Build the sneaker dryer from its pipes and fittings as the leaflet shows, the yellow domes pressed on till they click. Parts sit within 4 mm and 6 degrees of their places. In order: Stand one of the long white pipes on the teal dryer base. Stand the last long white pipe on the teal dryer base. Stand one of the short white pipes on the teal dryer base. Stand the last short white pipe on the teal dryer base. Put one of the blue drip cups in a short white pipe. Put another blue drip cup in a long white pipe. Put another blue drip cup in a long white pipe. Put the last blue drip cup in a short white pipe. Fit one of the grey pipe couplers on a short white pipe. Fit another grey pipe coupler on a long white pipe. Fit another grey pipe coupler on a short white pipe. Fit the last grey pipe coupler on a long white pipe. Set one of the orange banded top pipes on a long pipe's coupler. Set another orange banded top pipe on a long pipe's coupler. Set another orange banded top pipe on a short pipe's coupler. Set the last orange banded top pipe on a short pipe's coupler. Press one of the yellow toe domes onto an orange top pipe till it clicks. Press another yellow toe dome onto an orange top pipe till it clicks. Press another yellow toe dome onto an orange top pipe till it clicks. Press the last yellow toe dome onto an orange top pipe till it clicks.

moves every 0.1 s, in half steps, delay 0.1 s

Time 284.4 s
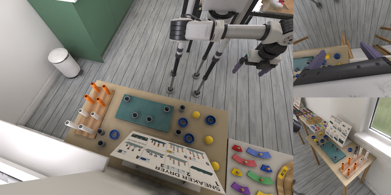C564 R617644352500600500598500482110e532599378

hold
R500496500
R500484500e500484500
R500468500e500468500
R500454500e500456500
R500446500e502452501
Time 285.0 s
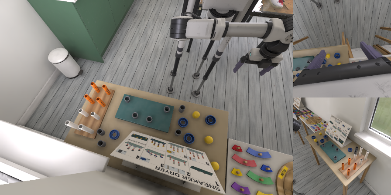C564 R617641351500600500598500482110e532596378

R500448500e502452501
R500454500e500456500
R500460500e500458500
R500460500e500458500
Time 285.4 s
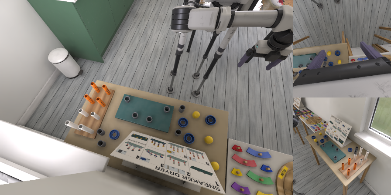C564 R617631352500600500598500482110e532587378

R500456500e500456500
R500456500e500456500
R500458500e500456500
R500460500e500458500
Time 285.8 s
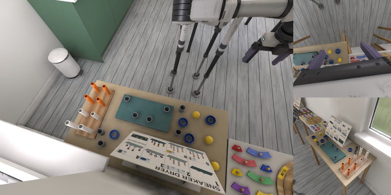C564 R617622352500600500598500482110e532578378

R500464500e498460499
R500478500e498470499
hold
hold
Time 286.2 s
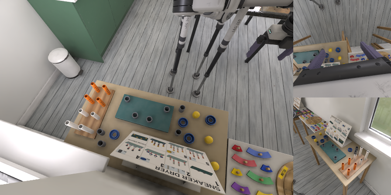C564 R617615352500600500598500482110e532570378

hold
hold
hold
hold
B502497500
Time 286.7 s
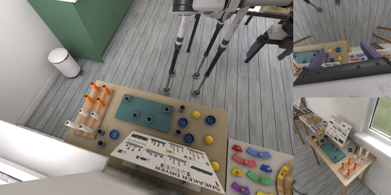C564 R617615352500600500598500482110e532570378

B506491500
B512484500
B517477500
B521471500
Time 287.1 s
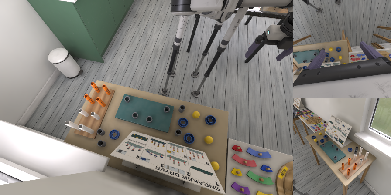C564 R614615350500600500598500482110e528570376

B524466500
B527462500
B529459500
B531457500
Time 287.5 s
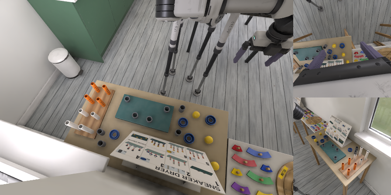C564 R600615343500600500598500482110e514570369

B531456499
B531456499
B530457500
B529460500
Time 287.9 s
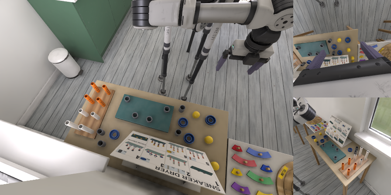C564 R580615334500600500598500482110e494570361

B526464500
B523468500
B519473500
B515479500
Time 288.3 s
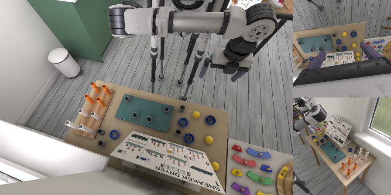C564 R563615326500600500598500482110e477570353

B511485500
hold
hold
hold
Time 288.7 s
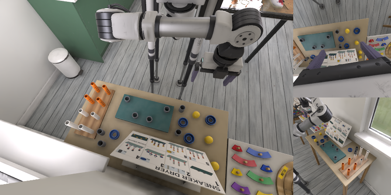C564 R555615323500600500598500482110e470570349

hold
hold
R494502498
R474506495500506500500e479536498
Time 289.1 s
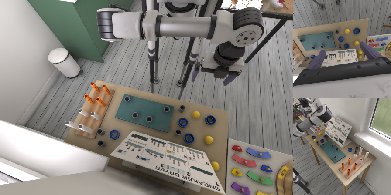C564 R556615323500600500598500482110e470570349

R447514489500512500460e460554510
R417522484500516500460e443554536
R398526481500520500460
R388528481500522500500
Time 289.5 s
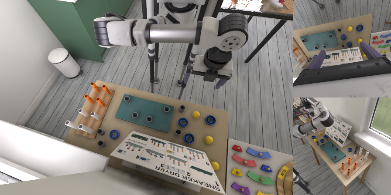C564 R546618321500600500597500475110e463578352

R387530479500524500460e444536578
R386530478499524502460e455506590
R386530478499524502473e463500588
R386528480499522502500e469514576
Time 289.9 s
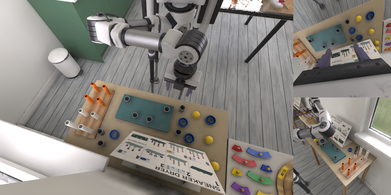C564 R523624316501600500592499460070e451585368

R387530479502522501500e474526562
R386530478502522501500
R386530478500524500500
R387528479499524502500
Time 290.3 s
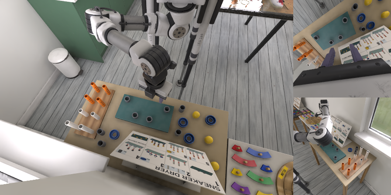C564 R500630312500600501584500446048e446588382

R387528479499524502500
R387530479499522502500
R387530479499522502500
R387530479499524502500
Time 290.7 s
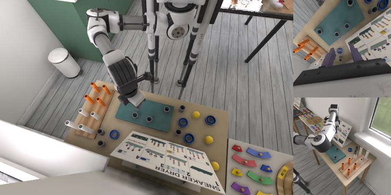C564 R478636307501600500574500433048e443594390

R387528476499524502500
R387530476500524500500
R388528477500522500500
R388530477499522502500
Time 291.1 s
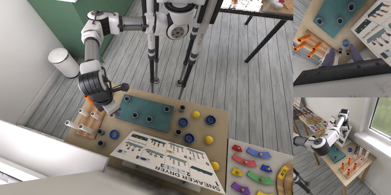C564 R455642303501600500562500422048e442598391

R388528477499522502500
R387530476499524502500
R387528476499524502500
R391528476499522502500
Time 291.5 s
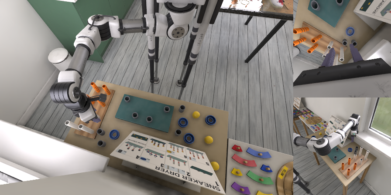C564 R432648299501600500549500413048e442601388

R397526478499520502500
R419522481501516503500
R443514484499512502500
R473506490499506502500
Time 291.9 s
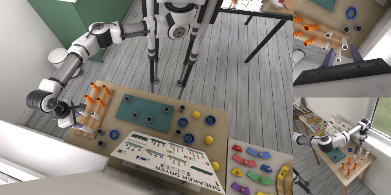C564 R411653295501600500536500407048e444603378

R491500496
hold
hold
hold
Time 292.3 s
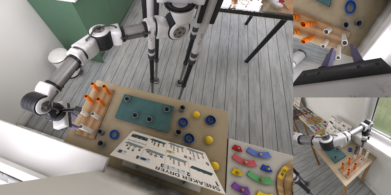C564 R408654294500600500533500406048e445603376

hold
hold
R501500498
hold
R501500498
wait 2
R499522494
R500548488
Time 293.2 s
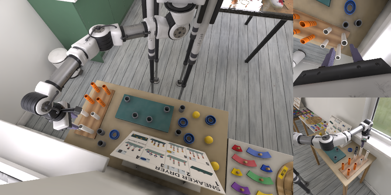C564 R408655293500600500533500406048e445604375

R500570486
R499576490
R499576494
R501570498499500502479
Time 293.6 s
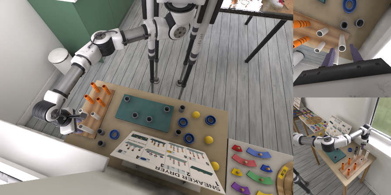C564 R408670291500600500533500406048e445611373

R501554498
R500536500500500500500
R500518500
hold
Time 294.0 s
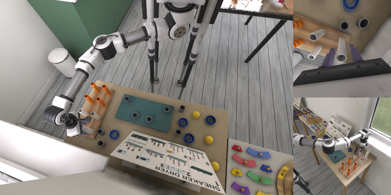C564 R408678291500600500533500406044e445615373

hold
R500500500500500500484
hold
R500500500
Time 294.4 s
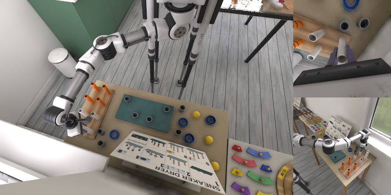C564 R408678291500600500533500406024e445615373

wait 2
R500472500
R500440500
R503408502
R515398503
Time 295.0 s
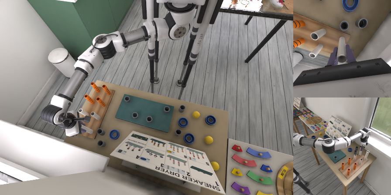C564 R408673291500600500533500406024e445612373

R545412508
R579438514
R604472520
R613494521
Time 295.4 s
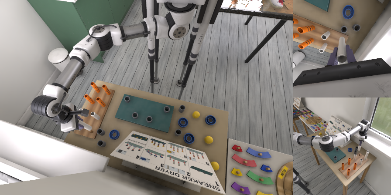C564 R419655293499600500533500406024e443603381

R618506520e491510542
R620508521
R620510521
R620510521
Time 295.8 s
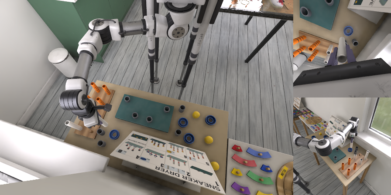C564 R442655297499600500533500406024e442604388

R620510521
R618508520
R618508520
R618508520
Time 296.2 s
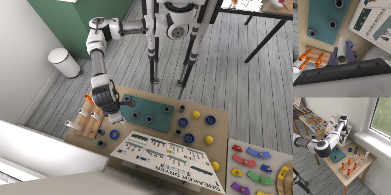C564 R463657301499600500533500406024e442604389

R616508521
R609506519
R588506515
R560504511
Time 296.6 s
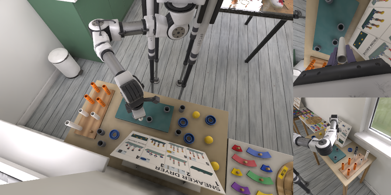C564 R486658306499600500533500406024e442603385

R530502505
R511500502
hold
hold
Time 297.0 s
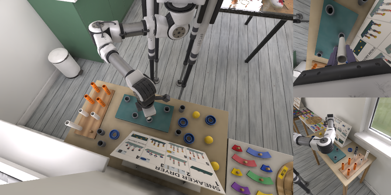C564 R494659307500600500533500406024e443603382

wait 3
R502514501
R503530502
R503540502
R503538502
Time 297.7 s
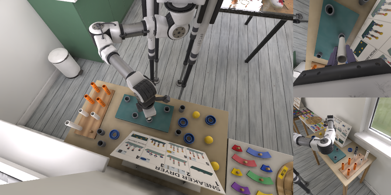C564 R494663308500600500533500406024e443604382

R501532503
R499526502
R500524500
R500524500
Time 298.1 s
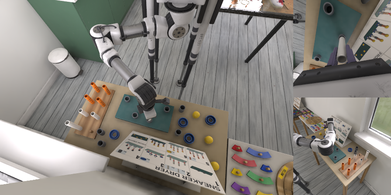C564 R494669308500600500533500406024e443608382

R500524500
R500524500
R500524500
R500522500
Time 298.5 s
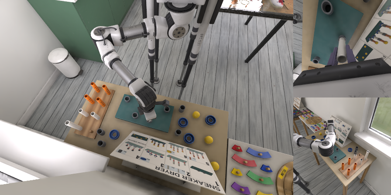C564 R494674308500600500533500406024e443610382

R500514500e499516502
hold
hold
hold
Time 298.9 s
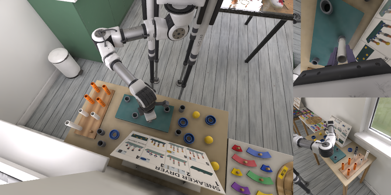C564 R494676308500600500533500406024e443613382

R500504500500500500523
R500502500
R500500500
hold
hold
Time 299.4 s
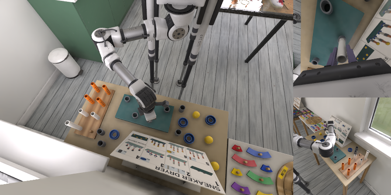C564 R494676308500600500533500406034e443612382

hold
hold
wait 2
R498474499
R496446499
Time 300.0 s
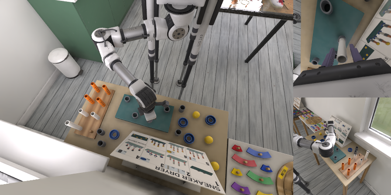C564 R494676308500600500533500406047e443612382

R489416498
R482406498
R454418494
R423444493
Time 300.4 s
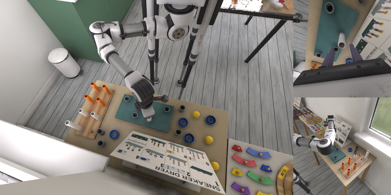C564 R490657307500600500533500406047e443603384

R400476492
R391496488
R388508489
R385508489
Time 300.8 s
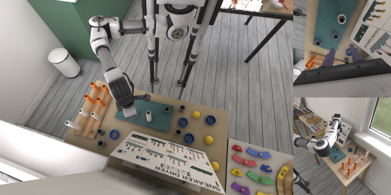C564 R472654305501600500533500406047e442602390

R387508490
R388508489
R388510489
R388508489
